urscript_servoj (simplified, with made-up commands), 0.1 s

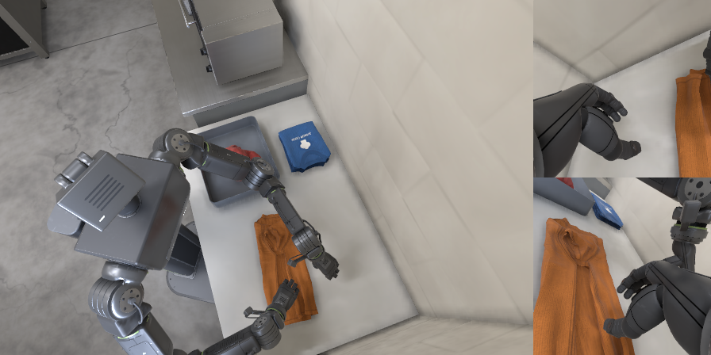R joints 24 38 -36 104 73 -61 -39, 468 -101 107, 6 17 -98, 30 94 18, 40, tips 13 13 104, 18 65 105, 3 66 105, -11 66 102, -23 67 92. L joints 46 13 -54 81 29 -67 23, 587 -6 111, 0 1 -100, -88 47 1, 39, tips 13 -13 105, 17 -65 106, 3 -65 105, -10 -66 102, -24 -67 92. Torso joints 794. Base. Camera 473 -144 1208, -13 38 -92, 98 21 -5
right: servoj([0.4249, 0.6686, -0.6360, 1.8220, 1.2711, -1.0660, -0.6827])
right: rq_move(130)
right: set_thumb([0.013, 0.013, 0.104])
right: set_index([0.018, 0.065, 0.105])
right: set_middle([0.003, 0.066, 0.105])
right: set_ring([-0.011, 0.066, 0.102])
right: set_little([-0.023, 0.067, 0.092])
left: servoj([0.7993, 0.2276, -0.9381, 1.4221, 0.5099, -1.1678, 0.3992])
left: rq_move(130)
left: set_thumb([0.013, -0.013, 0.105])
left: set_index([0.017, -0.065, 0.106])
left: set_middle([0.003, -0.065, 0.105])
left: set_ring([-0.010, -0.066, 0.102])
left: set_little([-0.024, -0.067, 0.092])
set_torso([0.794])
set_base([0.000, 0.000, 0.0000])

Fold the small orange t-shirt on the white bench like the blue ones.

right: servoj([0.4247, 0.6686, -0.6362, 1.8228, 1.2705, -1.0658, -0.6820])
right: rq_move(129)
right: set_middle([0.003, 0.065, 0.105])
right: set_ring([-0.010, 0.066, 0.102])
right: set_little([-0.023, 0.068, 0.092])
left: servoj([0.7990, 0.2283, -0.9382, 1.4234, 0.5094, -1.1682, 0.3996])
left: set_little([-0.024, -0.068, 0.092])
set_base([0.002, -0.002, -0.0998])
